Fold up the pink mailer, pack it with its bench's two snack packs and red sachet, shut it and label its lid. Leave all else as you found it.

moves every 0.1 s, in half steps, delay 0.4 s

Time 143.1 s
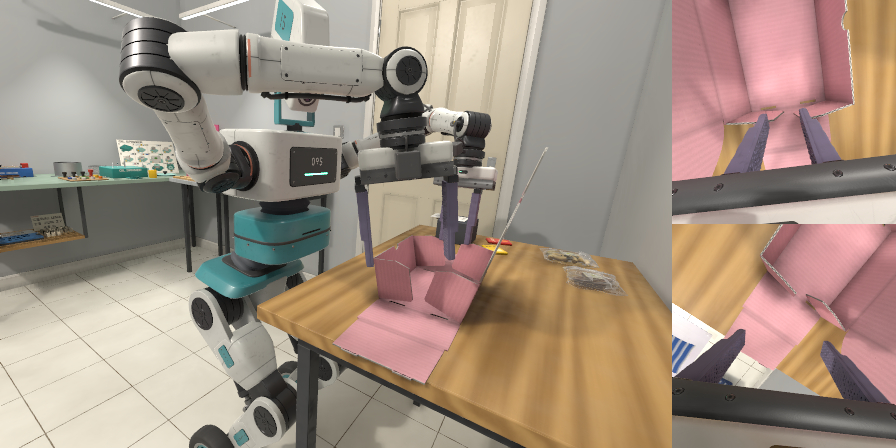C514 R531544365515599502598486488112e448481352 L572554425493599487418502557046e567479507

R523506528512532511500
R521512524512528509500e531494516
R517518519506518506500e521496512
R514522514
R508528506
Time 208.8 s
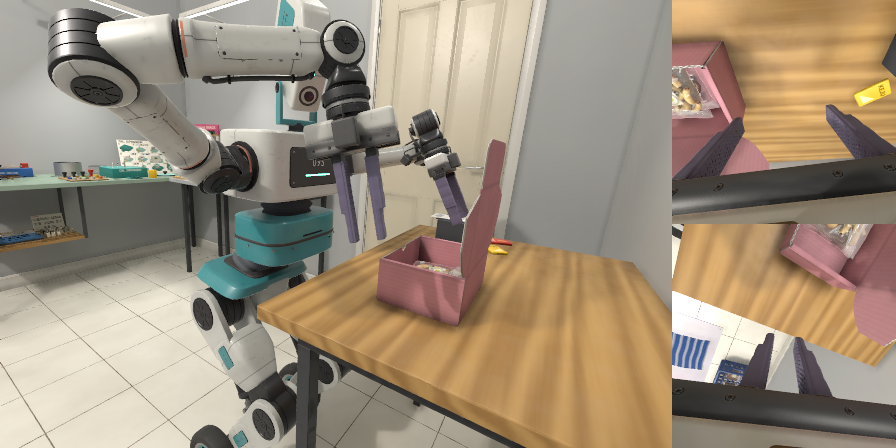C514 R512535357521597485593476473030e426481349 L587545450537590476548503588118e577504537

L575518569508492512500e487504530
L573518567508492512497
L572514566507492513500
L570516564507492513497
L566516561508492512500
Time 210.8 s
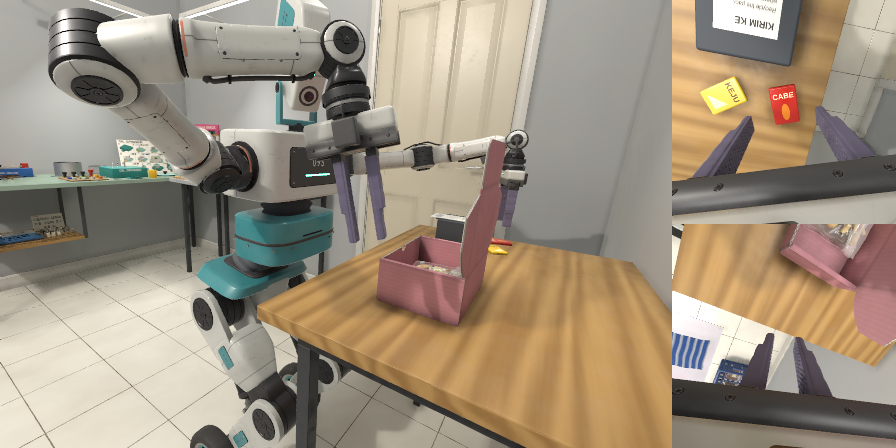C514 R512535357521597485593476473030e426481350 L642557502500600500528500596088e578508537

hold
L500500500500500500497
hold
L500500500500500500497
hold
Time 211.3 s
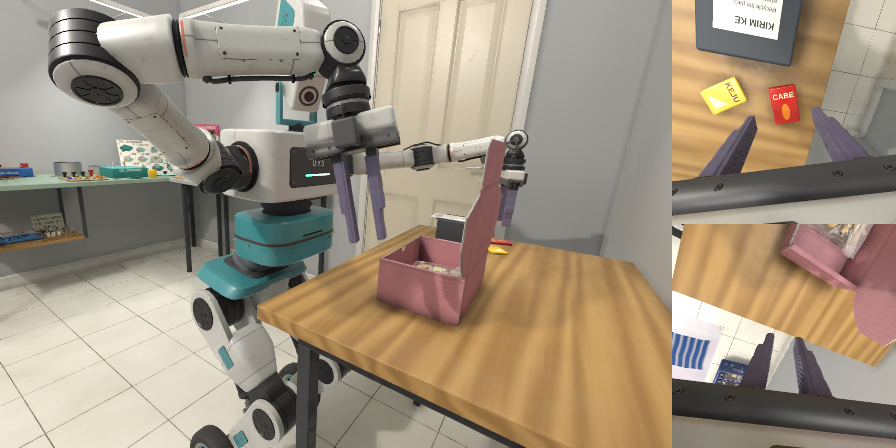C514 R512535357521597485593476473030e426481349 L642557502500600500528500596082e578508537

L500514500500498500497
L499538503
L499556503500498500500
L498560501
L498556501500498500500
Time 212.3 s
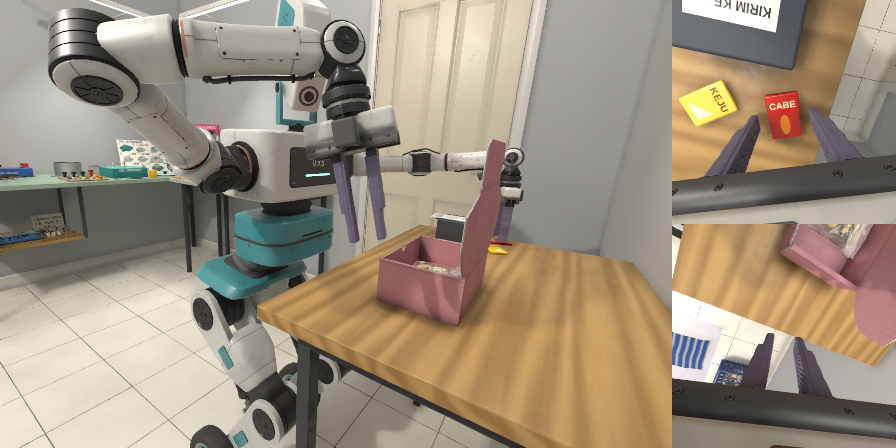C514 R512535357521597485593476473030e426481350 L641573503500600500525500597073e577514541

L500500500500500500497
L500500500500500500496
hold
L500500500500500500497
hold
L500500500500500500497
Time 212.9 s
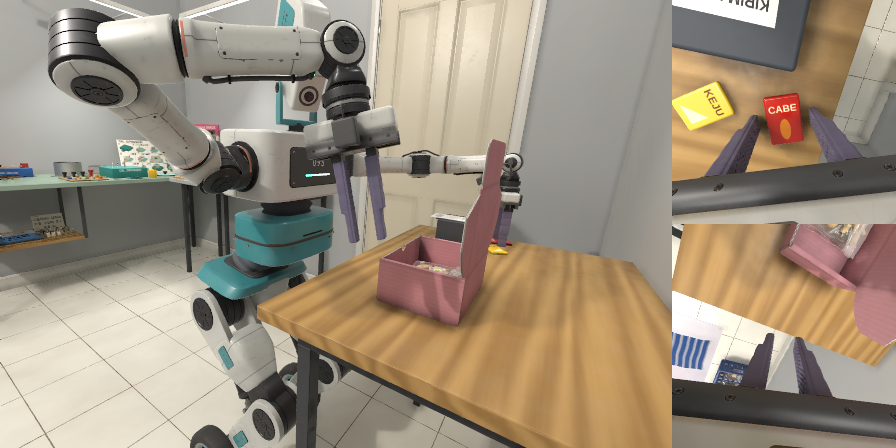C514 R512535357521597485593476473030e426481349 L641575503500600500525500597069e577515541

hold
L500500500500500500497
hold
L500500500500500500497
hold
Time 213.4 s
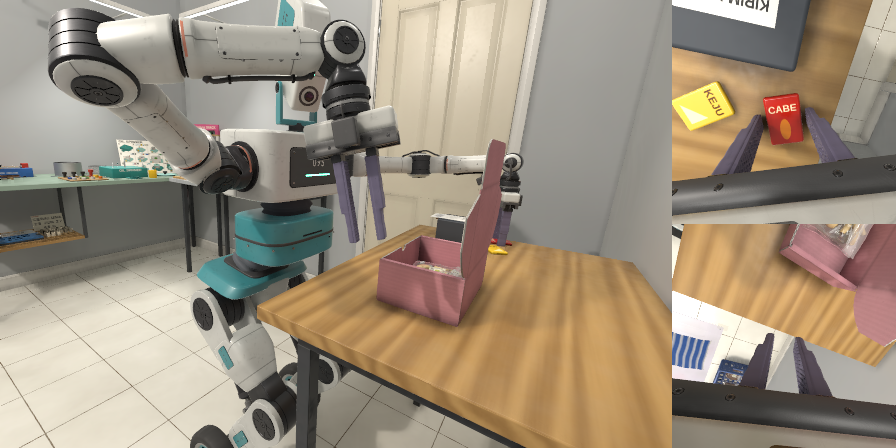C514 R512535357521597485593476473030e426481349 L641575503500600500525500597063e577515541

L500500500500500500497
hold
L500500500500500500497
hold
L500500500500500500497
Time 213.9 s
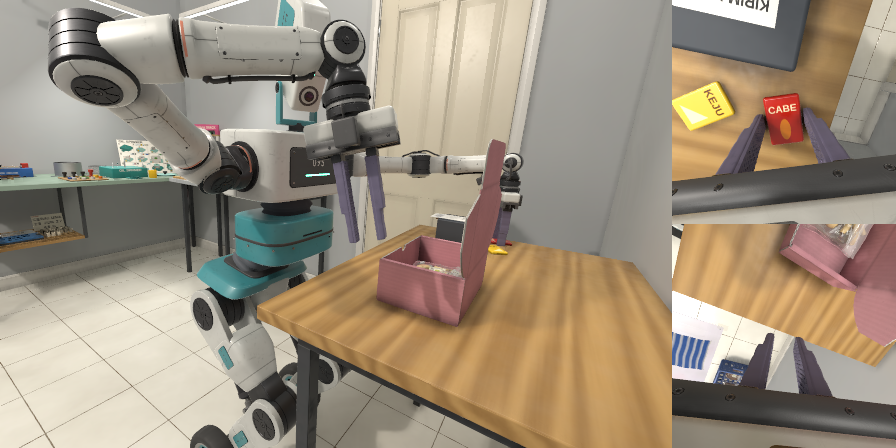C514 R512535357521597485593476473030e426481349 L641575503500600500525500597054e577515541

hold
L500500500500500500497
hold
L500500500500500500497
hold
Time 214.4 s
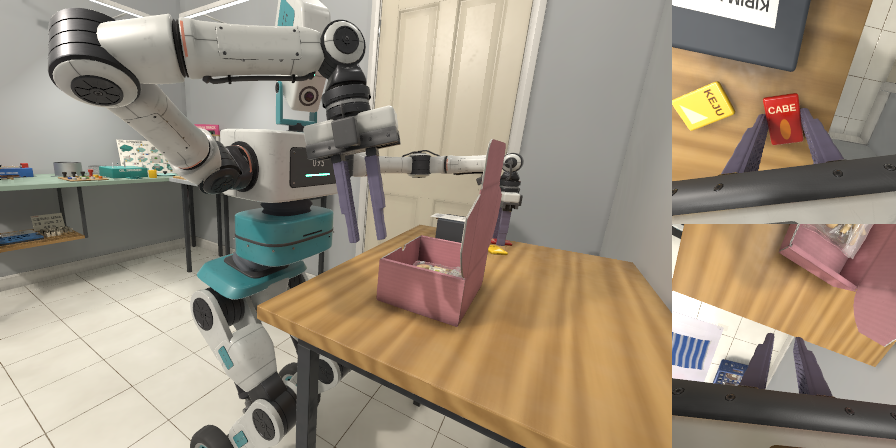C514 R512535357521597485593476473030e426481349 L641575503500600500525500597049e577515541

hold
L500500500500500500497
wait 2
L500456500
L497412497
L484398480
L470414464500502500500e502462487
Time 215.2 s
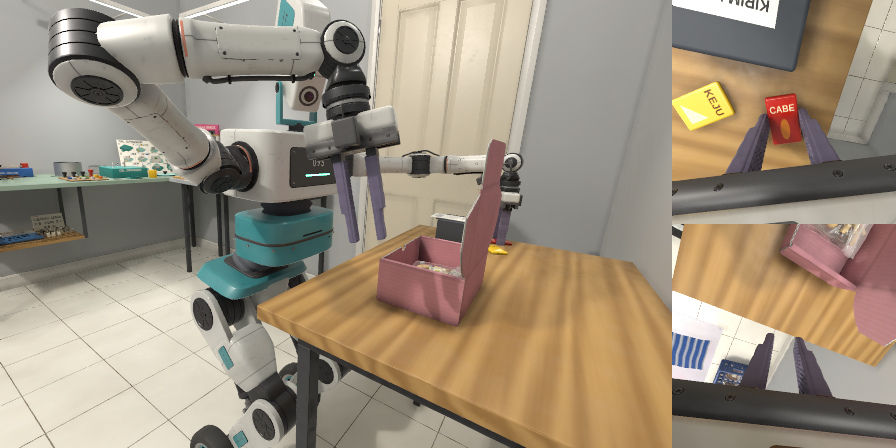C514 R512535357521597485593476473030e426481349 L641575503500600500525500597044e577515541

L451442447501504502500e498474494
L437468431501508502500e499488496
L430486423500510500500
L429494421500510500500
L429496419499508503500
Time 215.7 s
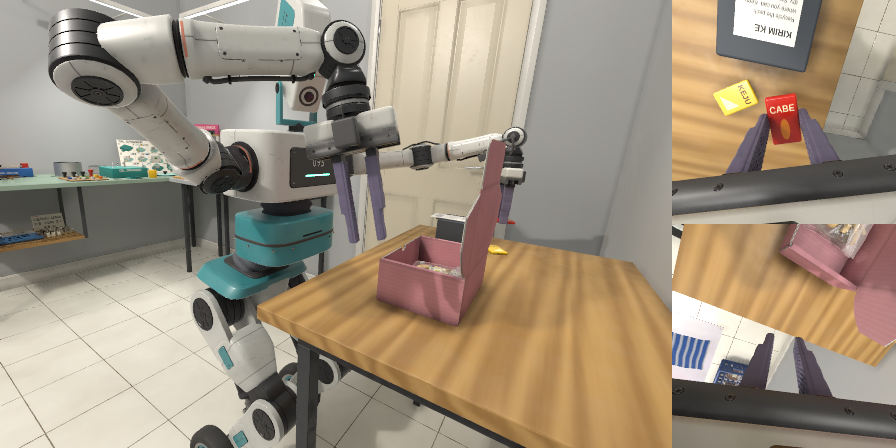C514 R512536357521597485593476473030e426481350 L635553495500600500527500596044e577507539

L429496419499508503500
L429496419499510503500
L429496421501510502500
L429494421500510500500e503478461
L429494421498508501500e501468455
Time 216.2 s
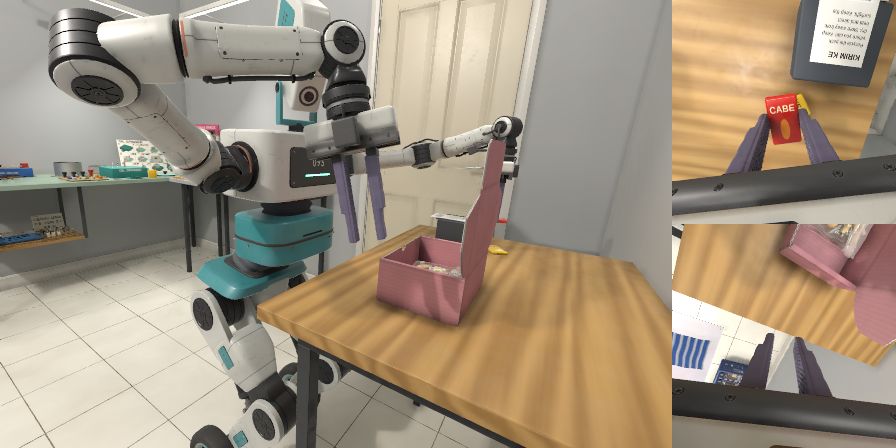C514 R512535357521597485593476473030e426481350 L616550473501600500535500594044e578506534

L429494421499508503500
L431496420499510503500
L429494421498510501500
L429494421500510500500
L429494421500510500500
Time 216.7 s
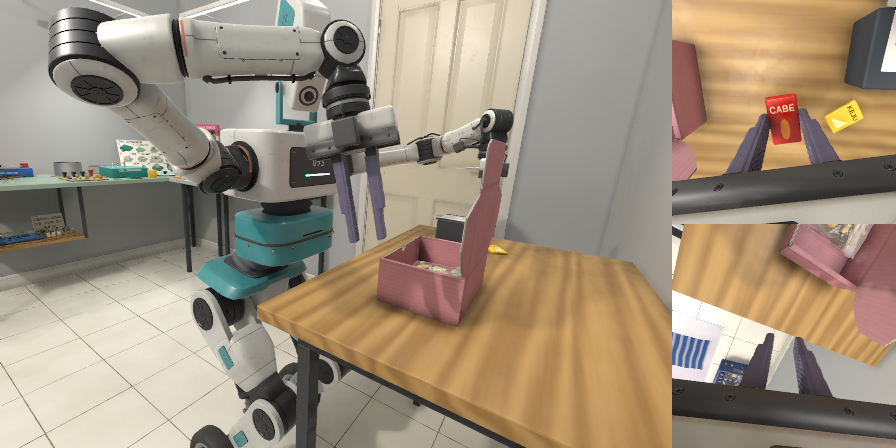C514 R512536357521597485593476473030e426481350 L597549451500600500543500590044e579501522

L431494420498508501500
L429494421498508501500
L429494421498510501500
L431494420498508501500e470484422
L432494422500506500500
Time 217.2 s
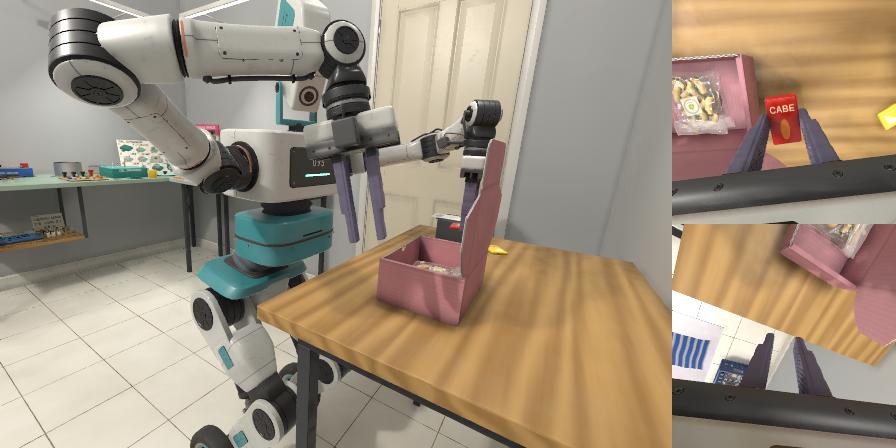C514 R512535357521597485593476473030e426481350 L578548429500600500551499586044e578499502

L440496434500504500500
L451502445
L466520457
L478544468
L493558481
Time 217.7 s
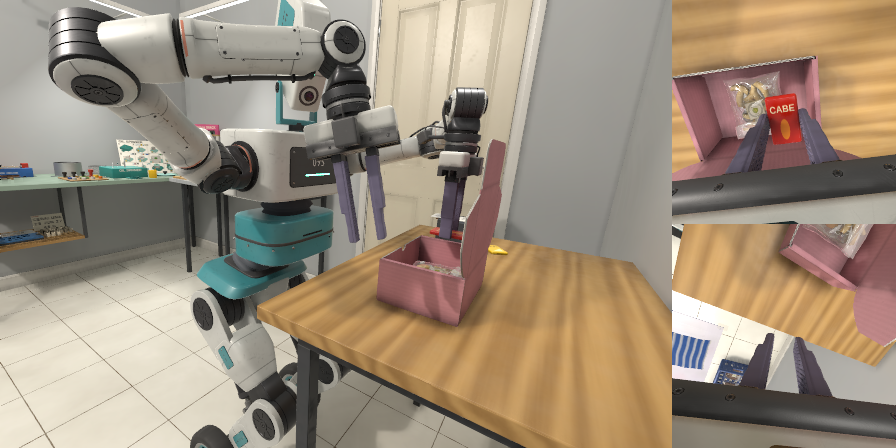C514 R512535357521597485593476473030e426481350 L559546408500600501557499582044e569495481

L503560490
L505550496
L506538498
L502522499
L500506500500500500519
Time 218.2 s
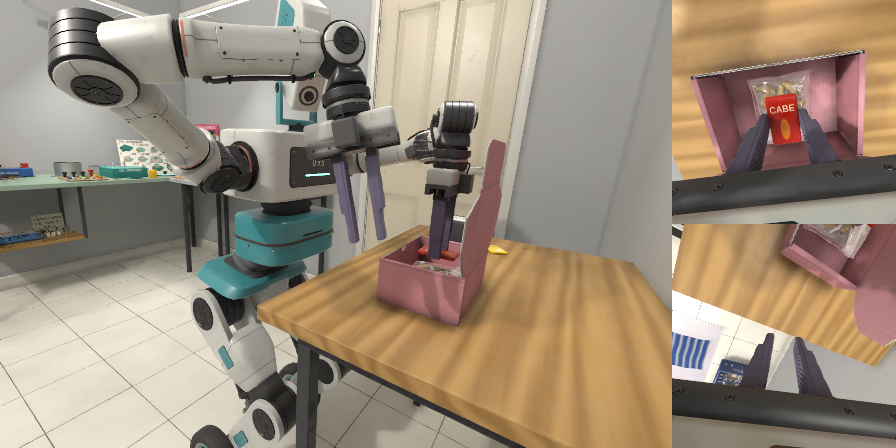C514 R512536357521597485593476473030e426481349 L554556401500600501557500582044e566499474

L500502500
hold
hold
hold
hold
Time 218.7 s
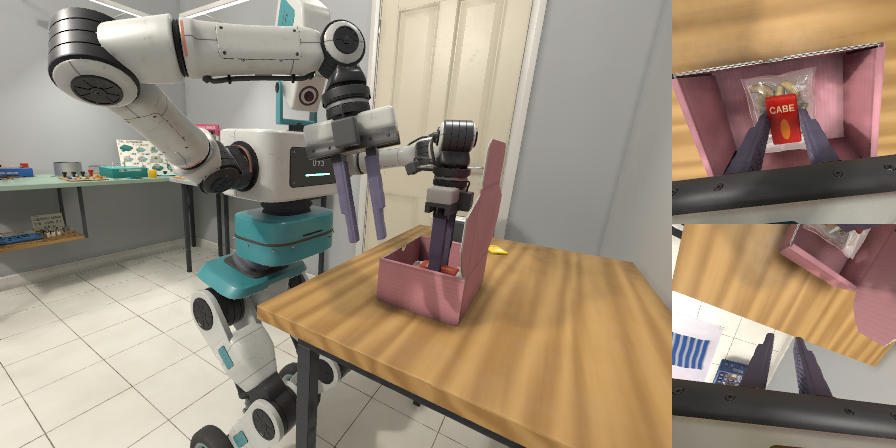C514 R512535357521597485593476473030e426481349 L555563400500600500557500582045e567503474

hold
hold
R530478506504506505500 L498468501
R562456514509514507516 L497436503
R577446519510516509500 L501422508
R576446517510516509500 L505426515500496500500
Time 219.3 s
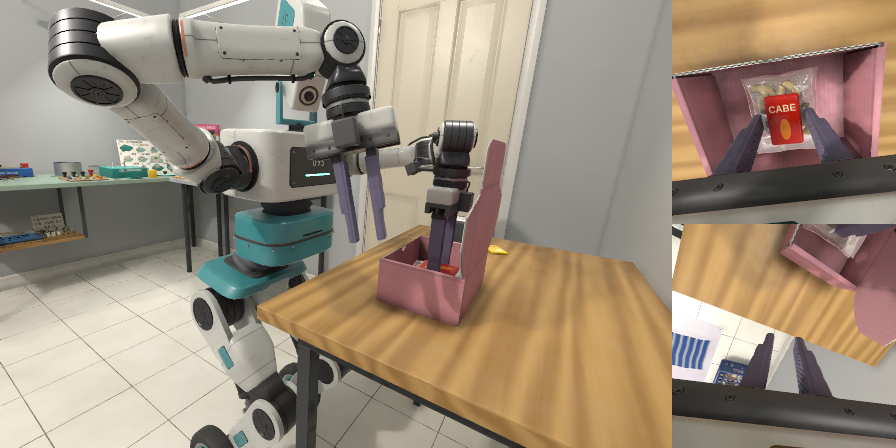C514 R512535357521597485593476473030e426481349 L555563400500600500557500582063e567503474

R576446517510516509500 L514432527500482500500
R576448516510516509500 L524440543500470500482e510458541
R574454512509516507500 L531448553500464500500e513454555
R572462504509516507500 L537454557500462500500e511454560
R562482489507516508500 L537460557500464500500e512466557
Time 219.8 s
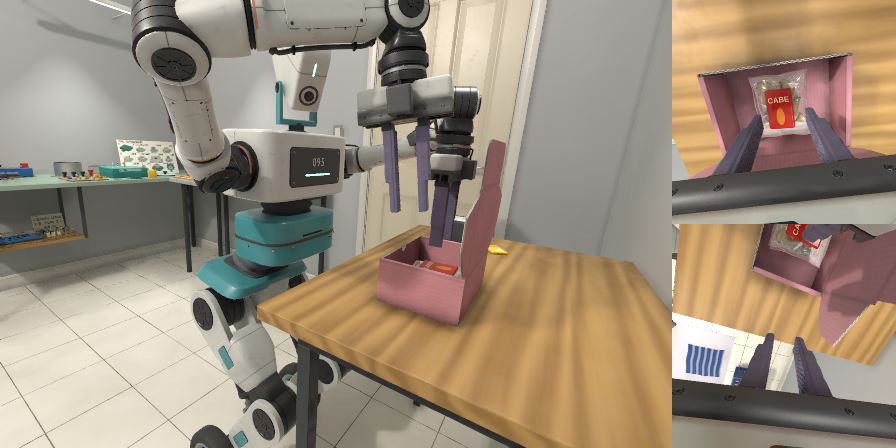C514 R531522362510599492590487458045e452471358 L556544404500600500552500586063e566494476

R553502477506516506500 L537462555501466502500e512478551
R533508480503510503500 L535462556503466501500e504470554
L535460557502464499500e499464556
L536458559500464500500e500474555
L538460559500464500500e499476551
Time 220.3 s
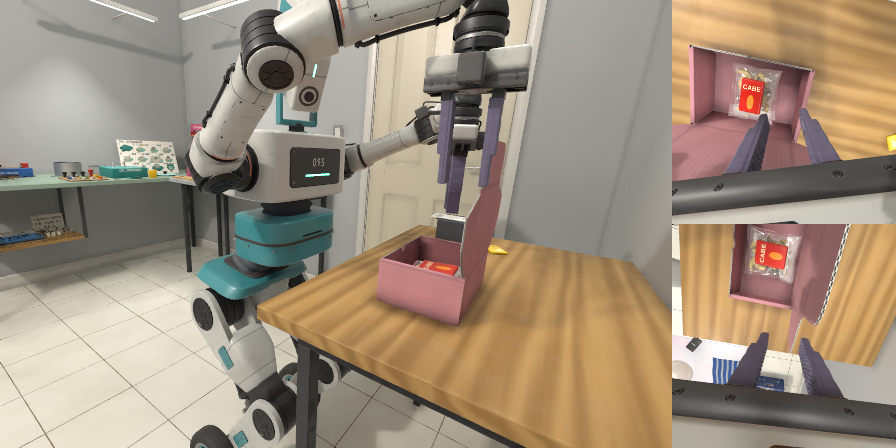C514 R549515362500600500583500445046e479473373 L566532419500600499520501598045e570484492

L539462556502462499500e492470549
L537462555500462500500e492474543
L536460542500464500500e485472531
L538462525500464500500e481470507
L527472486502464499500e480478473
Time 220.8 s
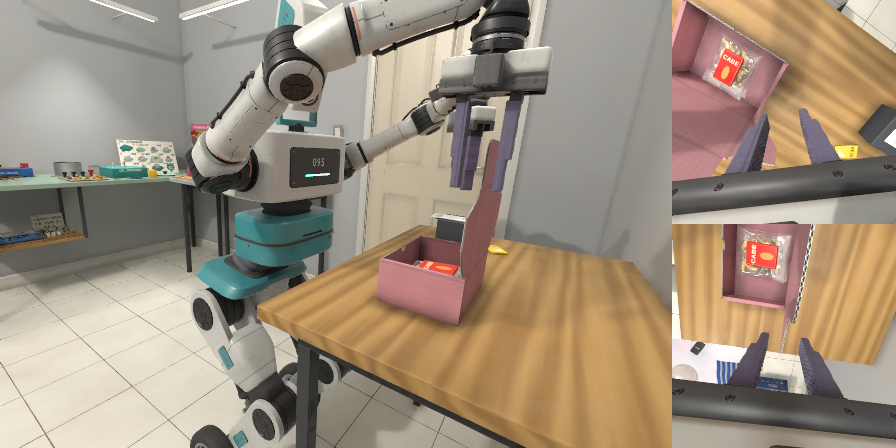C514 R550515361500600500583500444046e481474375 L576521435500600500485500599045e569476507

L512488451502464499500e481488441
L504498435500462500500
L504500435500462500500
L509504442500464500500
L515508446499464498500
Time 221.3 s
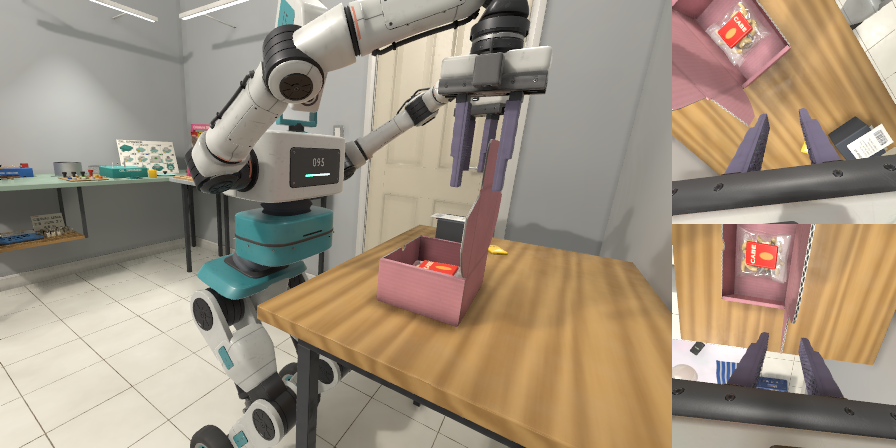C514 R550515361500600500583500444046e481474375 L583512436500600500452500588045e564470505

L524510455499462498500
L530512466499464498500
L523510481499476498500
hold
hold
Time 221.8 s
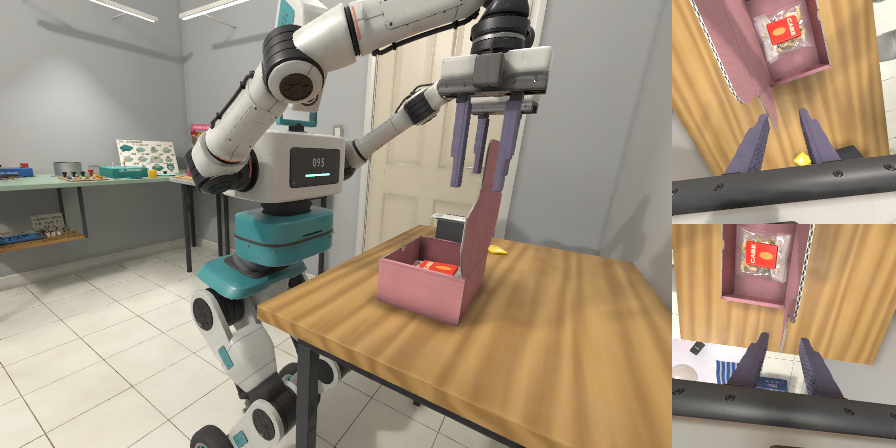C514 R550515361500600499583500444046e481474375 L587514421500600500424500565045e559472486

R502518499 L502518499
R502536499 L504536499
R502544499 L504546499
R500542500 L501542502
R500538500 L500536500
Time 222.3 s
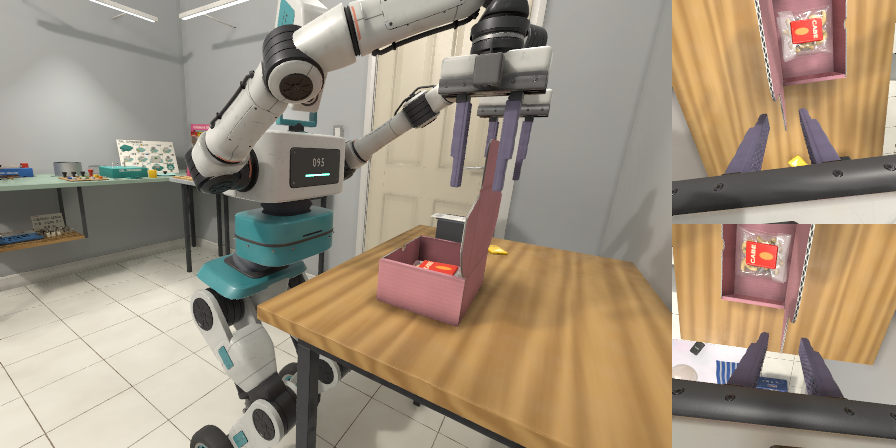C514 R550515361500600499583499444046e481474375 L590515419501600500417501556045e558474482

R500530500 L502530499
R500518500 L500518500
hold
hold
R500498500502500499460 L500500500500500500460
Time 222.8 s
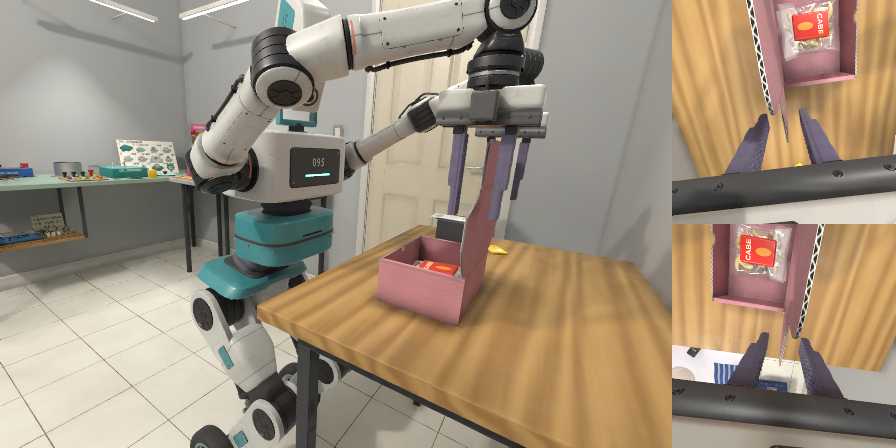C514 R551527361500600500583500444046e478477369 L590527419501600500417500556045e563477487

R500500500503500501460 L500500500501500502460
R500500500501500502460 L500500500501500502460
R500500500498500501463 L500500500500500500466
hold
hold
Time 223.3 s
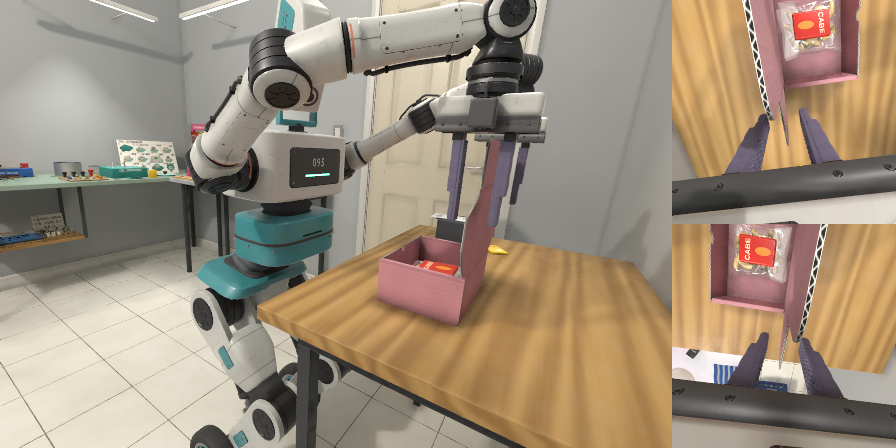C514 R551528361500600500583500444046e477477368 L590528419500600500417500556044e564477487

hold
hold
R500500500500504500500 L500500500500498500500
R495500504499516498500 L495500504499484498500
R490500508499530496500 L490500508497470497500e500480523
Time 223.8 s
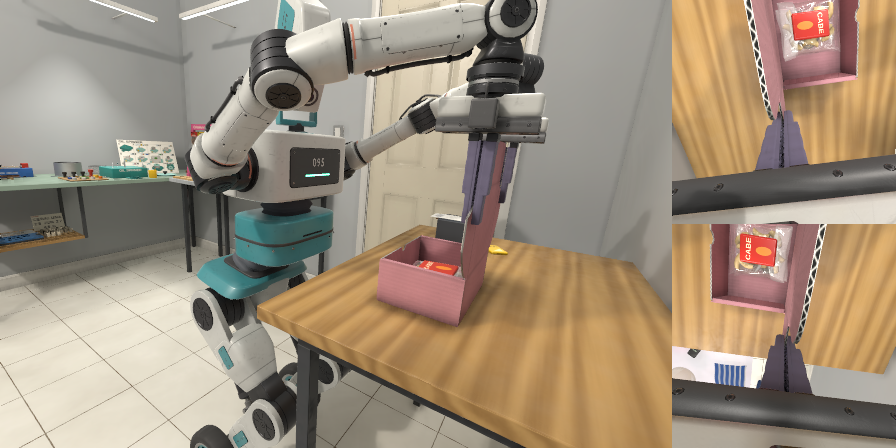C514 R550528361500600500583500444002e478477369 L590528419500600500417500556002e564478487

R489500510499538496500 L486500507497462497500e498480524
R489500510499540498500e480482498 L486500507497460499500
R489500512499538498500 L485502505497462499500
R489500512501538497500 L485500505497462499500
R490500514501538497500 L484500503497462499500
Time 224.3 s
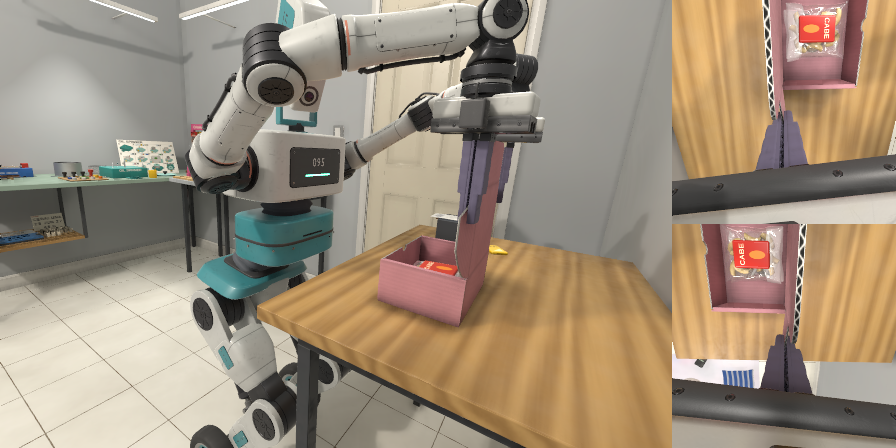C514 R549528362502600499570498429002e474476367 L588528420502600499408502540002e563475491

R492500513501538496500 L486502503497462499500
R493500515501540496500 L486502503497460499500
R495500515501540496500 L484502502497460499500
R496500514501538496500 L485502499496462499500
R496500514501538496500 L485502499496462499500
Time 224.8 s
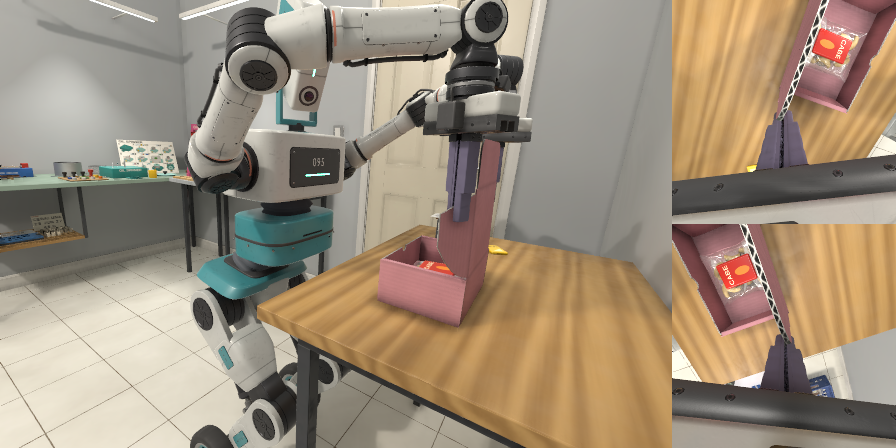C514 R546528366504600497540496409002e469472366 L584528421504600497400504505002e563471495

R496500514501538496500 L485502499496462499500
R497500516501538496500e491484510 L484502497496462499500
R499502515502538495500e491484512 L486502496496462499500
R499502515502538495500 L485502495496462499500e485484501
R501500515502538495500 L485502495496462501500e485482501
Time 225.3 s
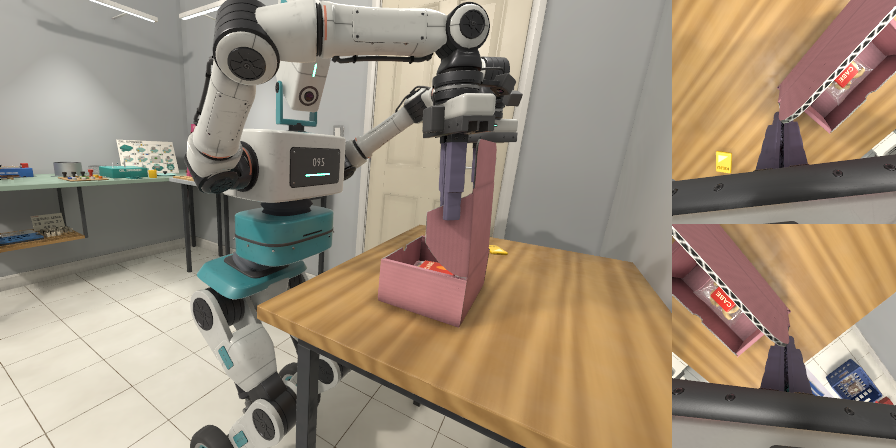C514 R545529369507600495505495400002e466469367 L580529421507600495405505468002e561468498

R501500515502538495500 L487502494496462499500e487486500
R503502514502538495500 L487502494494462500500e489490500
R503502514502538495500 L487502494494462500500e489490498
R505500513502538495500 L488502491494462500500e488488496
R503502514502536493500 L488502491494464500500
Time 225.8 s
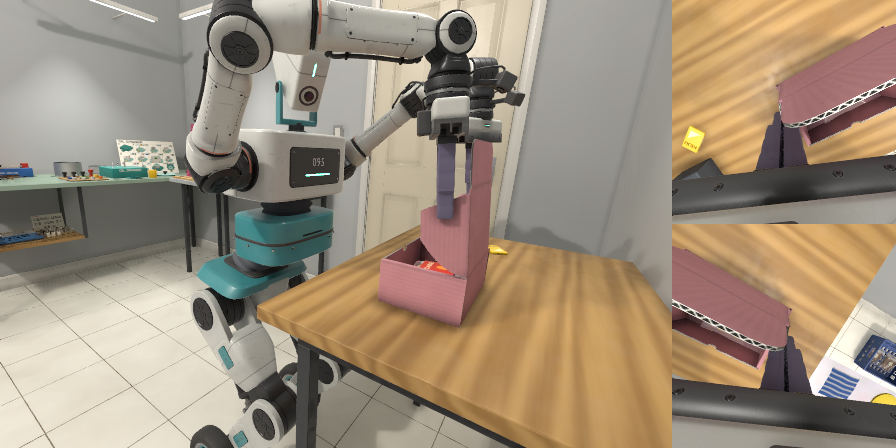C514 R545529373509599494469497405002e464465369 L577529420510599494423503436002e558464498

R497506516497532486500 L486506496488470491500
R491510516490524478500 L480512503483476483500
R483514517485512476500e447482493 L478516510482488479500
R479516514483502476500e448494485 L479518514483498476500e484478544
R481520513483498476500e454500484 L482520515485502476500e493488541
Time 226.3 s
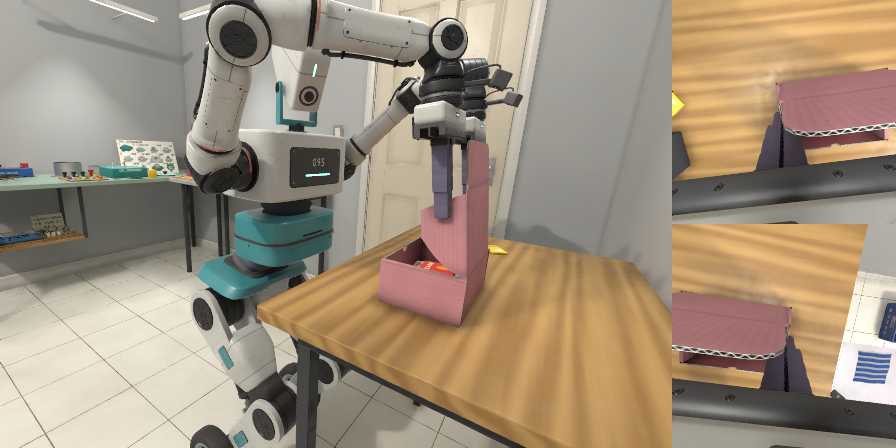C514 R545530377514598490438501421002e461461372 L573530418515598490449499414002e555461499

R482520510483498476500e462502484 L484520514485502476500e497494533
R482522510481498477500e471504485 L484522514485502476500e498496524
R484524510481498477500e478506487 L485524512485502476500e499498515
R484524510481498477500e489508487 L485526512485502476500e499500504
R486524507481498477500e499510490 L487526511485500476500e502502493
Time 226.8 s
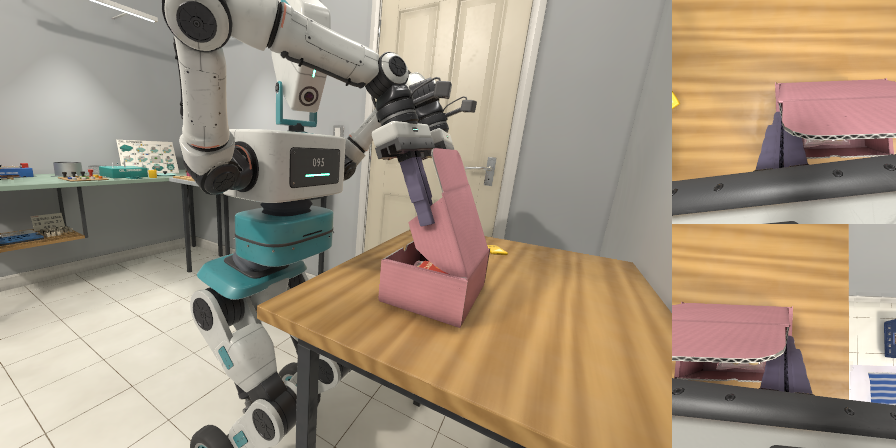C514 R540535381537589474436505423002e448458369 L568535421538589475451496413002e551455511

R487526507481498477500e509504497 L488526508485500476500e503504480
R491526505484500478500e519498506 L492526507486502478524e498502471
R495516504491500486500e515496507 L495516504491500486500
hold
L500500500500500500500
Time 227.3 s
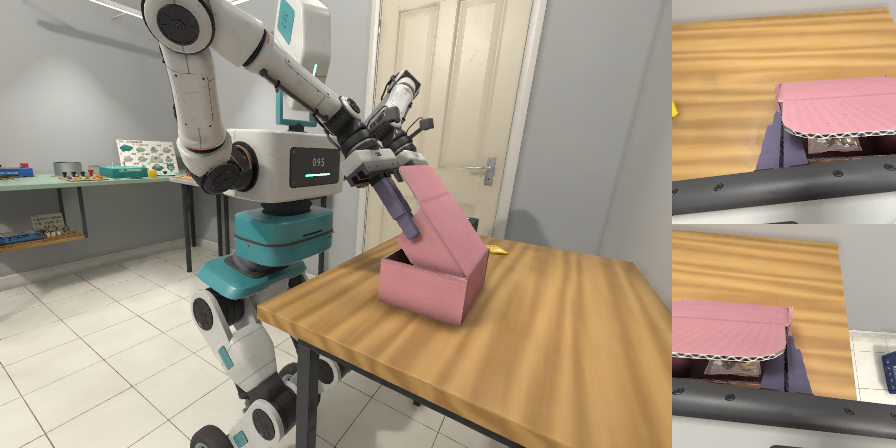C514 R536541383557572461439505421002e445460366 L564541424557572461448495415002e551455511

hold
hold
L498498501503500501500
L489486510510504503500
L478470521515510507500e507502544
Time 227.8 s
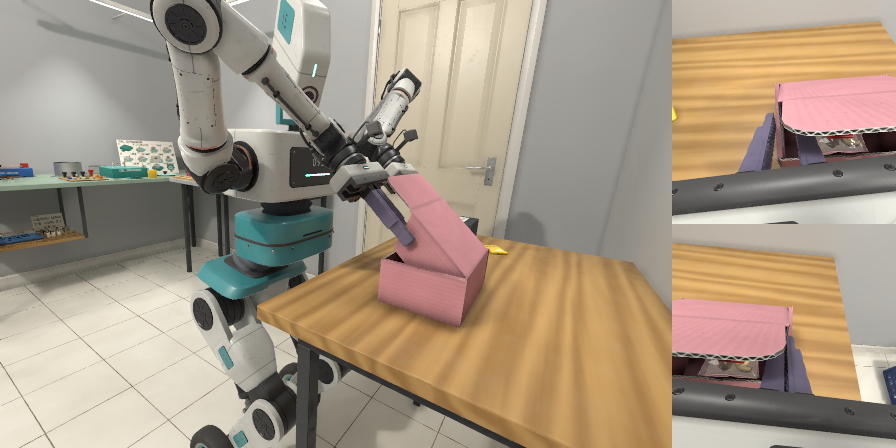C514 R535543384561567458440505420002e447460367 L563543425562566458447495415026e550455508

L468462528515508512500e516508550
L466462529514502514500e507504542
L486472533511500513500
L512488538508500512500
L532500548508500512500
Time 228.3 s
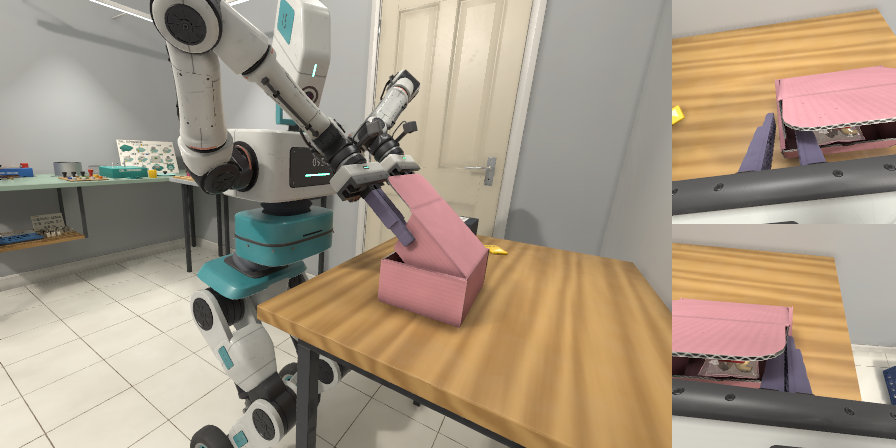C514 R535543384561567458440505420002e447460367 L559538429556573461444499417026e551455515

L542498551508500510474
L528464530505500507500
L510428505
R500500500 L497410484e492490494
L489412474503500501500e491484476
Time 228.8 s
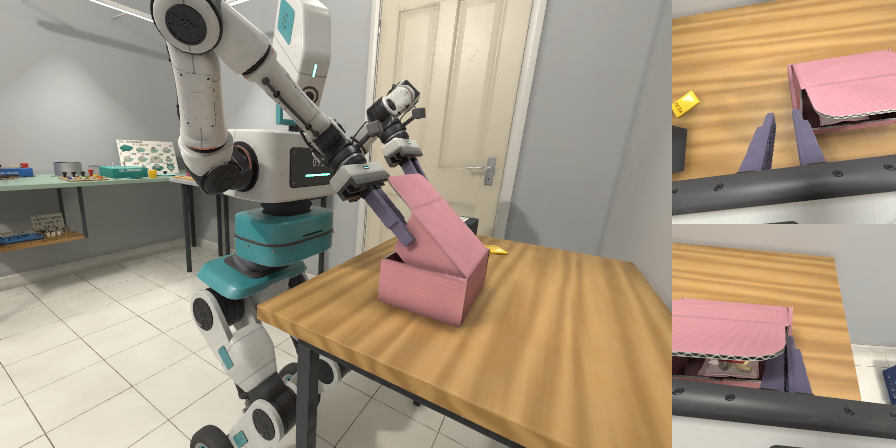C514 R535543384561567458440505420002e447460367 L562534440547582467443500418026e556461531

L473440454
L454470431
L447490421500498500500
L449498423
L451502428
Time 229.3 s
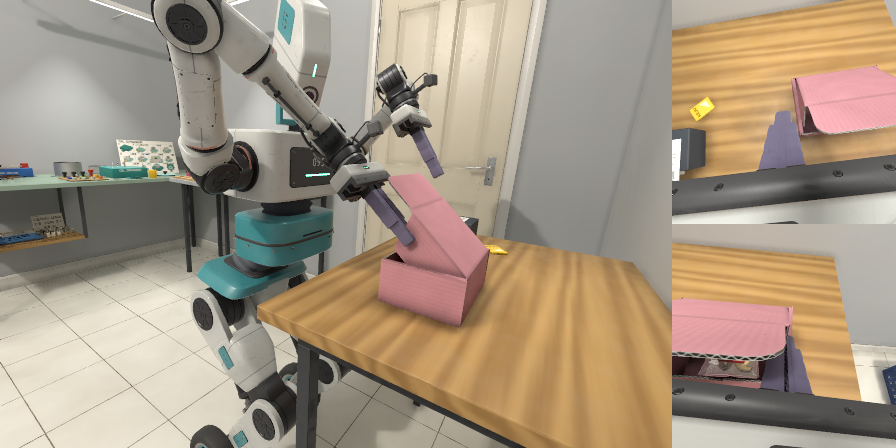C514 R535543384561567458440505420002e447460367 L560514436545584469443500418000e553458528

L453506438501502502500
L457516458e472492452
R500500500499500498524 L464524477
L478516491498500501500
L492506496
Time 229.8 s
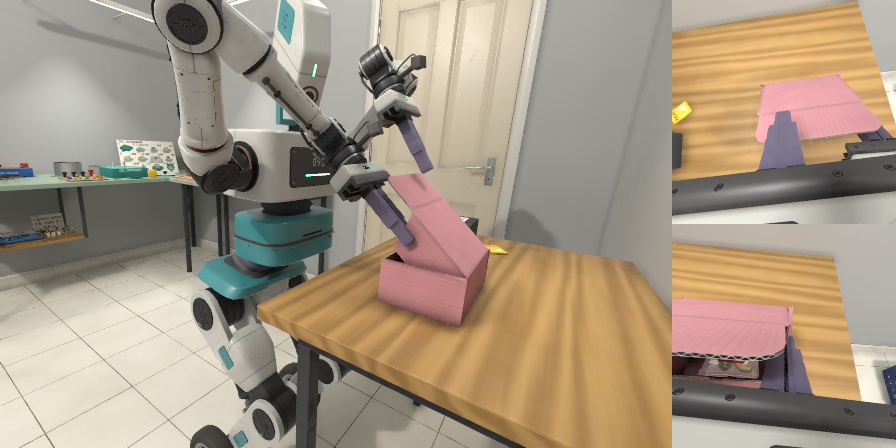C514 R535543384561567458440505420002e447460367 L547513416545585470444501417000e546452505

hold
hold
hold
R498498501501500502500
R486486507501494510500e480504490
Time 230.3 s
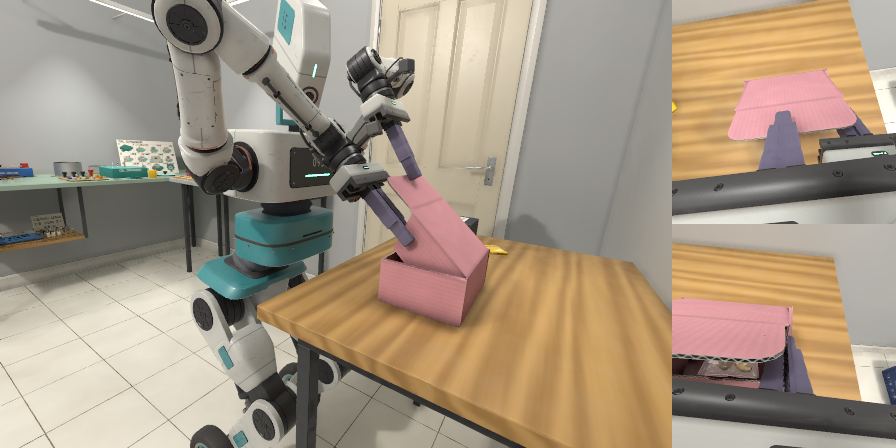C514 R535543384561567458440505420025e447460367 L542516412544585470444500417000e543451501

R471470514500490517500e464508483
R463462522504492518500
R461460522508498516500
R463472503509500514500
R466488476508500512500
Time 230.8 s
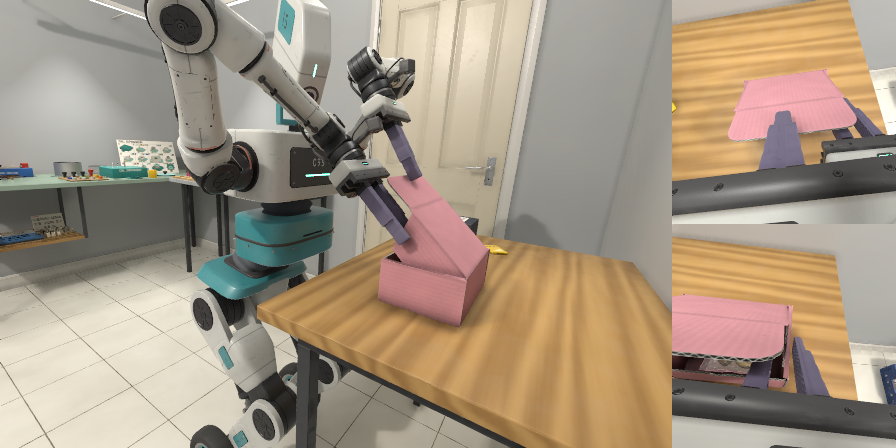C514 R532540385558571460443501418026e443461365 L542516412544585470443500418000e543451501

R466500453508500512500
R468504446508500512500e456554454
R480504462e475542466
R493504486e494516489 L500500500
hold
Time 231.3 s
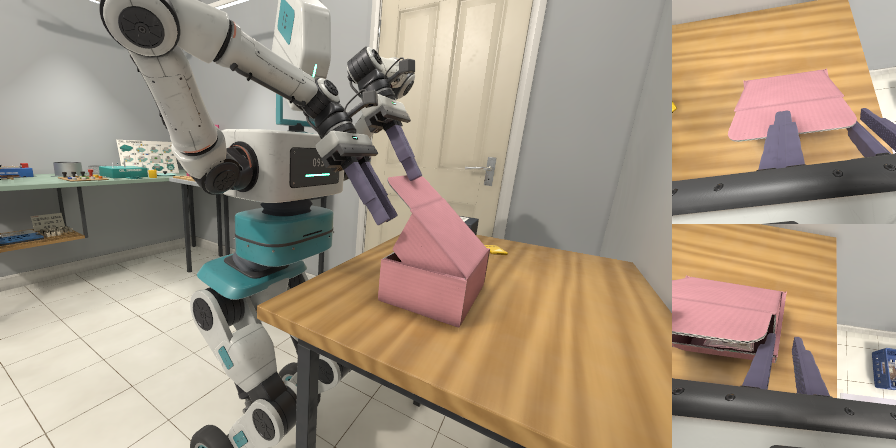C514 R522534382549581467444500417026e430465360 L542516412544585470443500418000e543451501

hold
hold
hold
R500498500
hold
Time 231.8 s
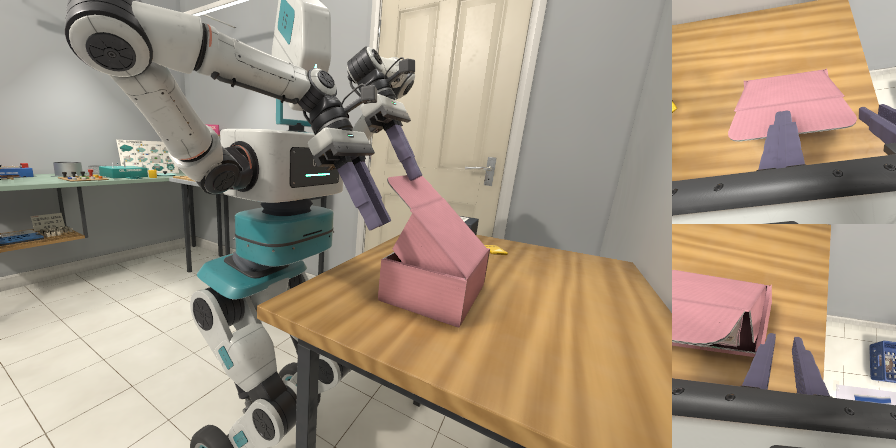C514 R519535378546583469444500417026e427471356 L542516413544585470444500417000e543451501

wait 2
R527514492513498506474
R553528483527496511500
R567536478533496514500
R565534479532496512500
R560536485532496512500
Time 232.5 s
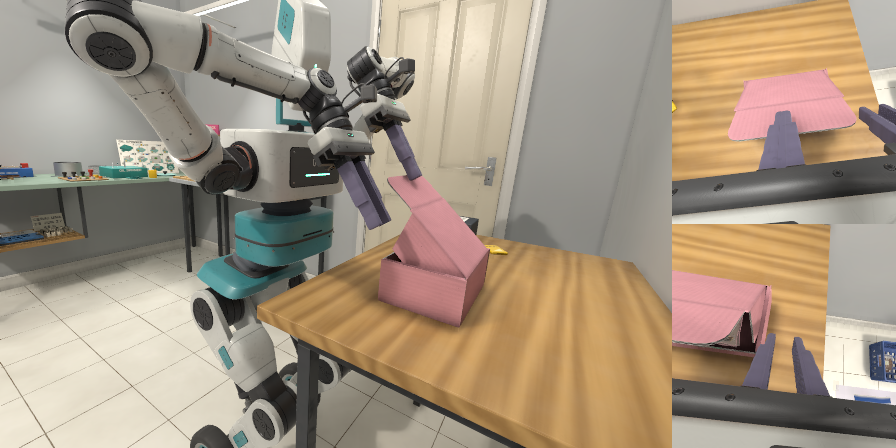C514 R520535378546583470444501417026e428471355 L542516413544585470444500417000e543451501

R554540489534496511500
R538544499532498512500
R522544507529498511500
R510542509519498506500
R504536505e505512496 L498504501501500502500
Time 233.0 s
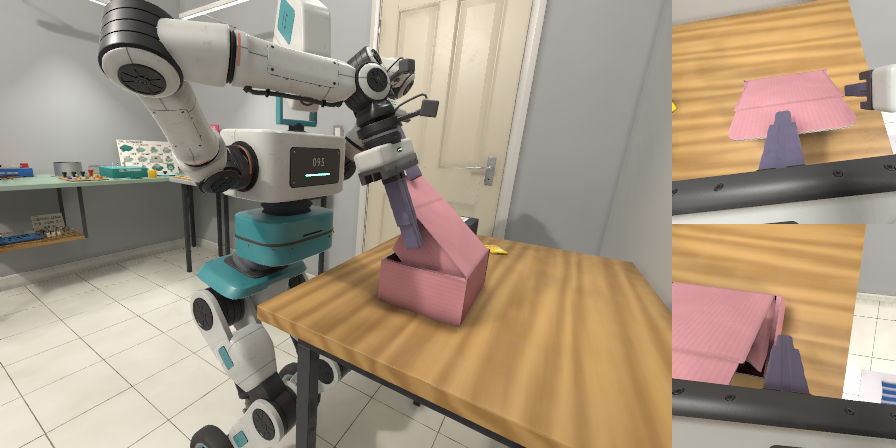C514 R537545373534594499445519418000e444480350 L542516413544585470444500417000e543451501

R501520502 L487518500505500507500
L475536502509502514500
L465562510516502522500
L458582526520502527500
L459592529521500531500
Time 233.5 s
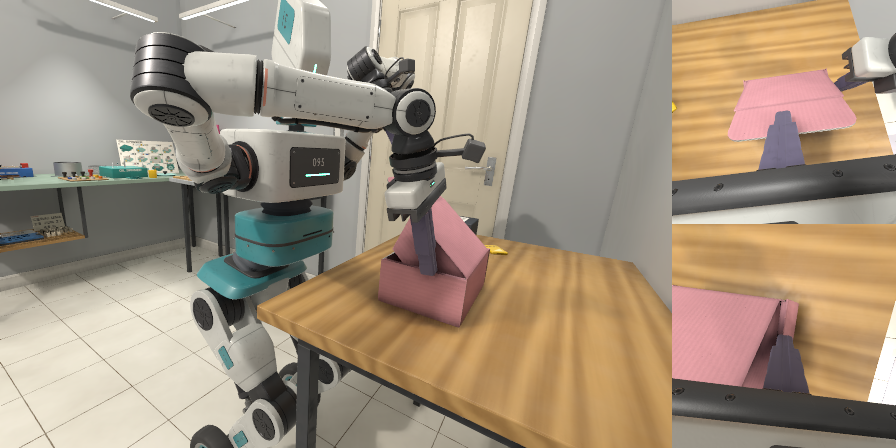C514 R541554374528594517445530422000e449486349 L541517413543585470444500417000e543452500

L464596525521500531500
L471600521521500531500
L480602516521500529500
L490594508516500520500
L496584501508500512500e518536472
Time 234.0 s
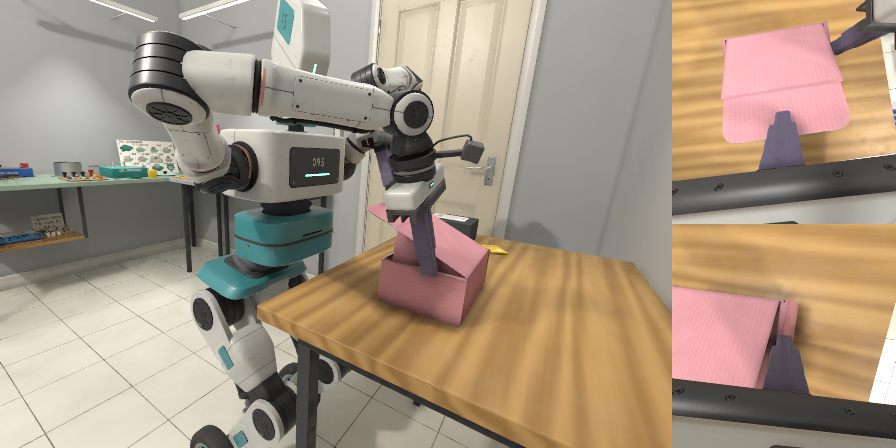C514 R542554374529594517445530422000e449486349 L532534417525595483443500418000e549458495

R498514501 L500578500
L502578499
L509564495
L516544490
L517506488
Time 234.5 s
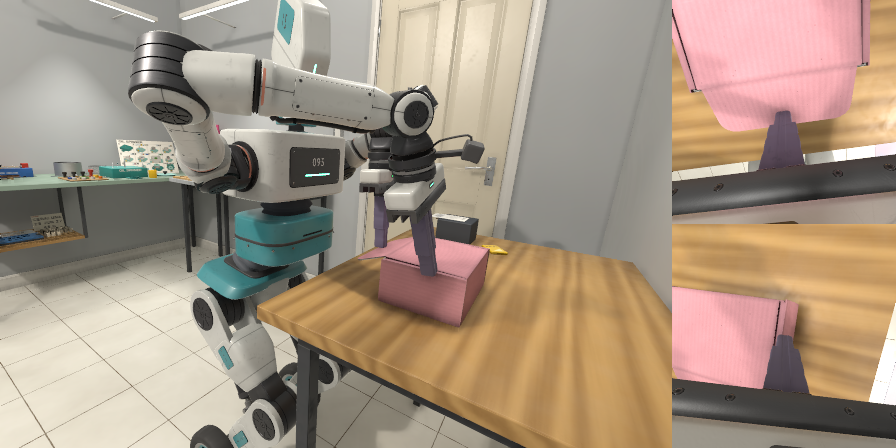C514 R542554374529594517445530422000e449486349 L527561420503600498443500418000e558472484

L517470488
L517440488
L517424488
L518424485496500495500
L523432481494500494500
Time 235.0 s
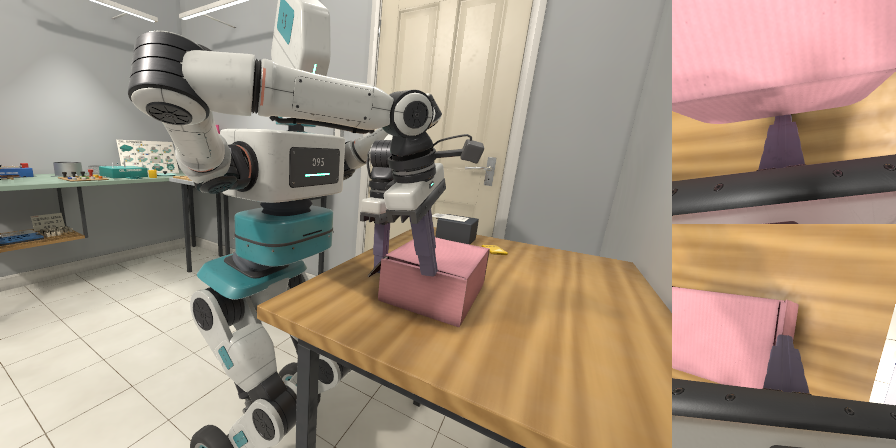C514 R542554374529594517445530422000e449486349 L529571419503600499443501418000e560475482

L529448475493500492500
L536466470493500492500
L543482466493500492500
L547492466492500490500
L547498466492500490500
